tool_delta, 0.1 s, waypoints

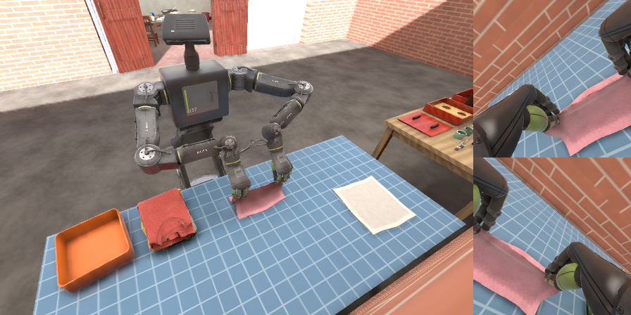R 29 728 567, 1 100 -2, 43 -3 -90, 0, tips 15 37 126, 21 50 126, 4 51 126, -12 47 121, -28 49 109. L 182 727 638, 1 100 -1, -44 2 90, 0, tips 15 -39 126, 22 -53 126, 3 -51 126, -13 -47 121, -28 -49 109. Base. Camera 1607, 0 68 74, 100 0 0

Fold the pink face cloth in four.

R489519479503499501501t505536483i498480491m501490495r500500500l500501500 L510481479497500502500t504464482i497518492m501511494r500499500l500500500 B500500500
